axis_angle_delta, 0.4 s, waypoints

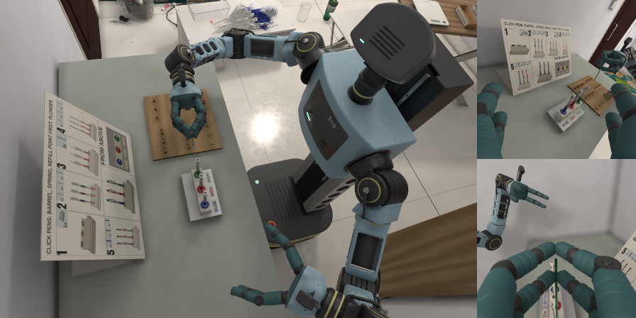R 496 -25 260, 7 99 -9, 99 -8 -7, 0, tips 18 -8 131, 19 6 131, -19 7 131, -19 -8 131. L 434 321 306, 61 -73 -30, -66 -68 32, 112, tips 19 66 131, 19 -66 131, -19 -66 131, -19 66 131. Base. Camera 556 362 875, -23 -41 -88, -96 27 12

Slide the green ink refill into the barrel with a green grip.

right position: -1.1 3.0 0.8; rotation: 0.62 -0.60 0.50 7.3; gripper: 0.0; thumb: 0.0 0.3 0.0; index: 0.0 -0.3 -0.2; middle: 0.0 -0.5 -0.2; ring: 0.0 0.4 -0.2
left position: 0.0 0.0 0.0; rotation: -0.13 -0.98 -0.16 0.1
base: 0.0 0.0 0.0
